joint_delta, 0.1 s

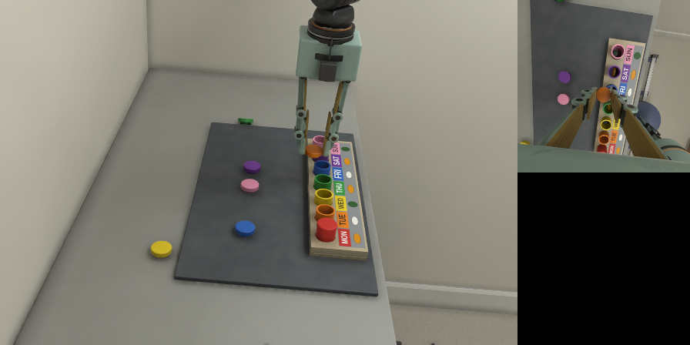R joints 11 32 120 -1 27 46, 662 -131 109, 1 -1 -100, -84 -55 -1, 37. Torso joints 145. Base. Camera 103 904 766, 47 -70 -54, -80 -59 7

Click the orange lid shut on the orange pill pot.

R473481544514485514489 B500500500
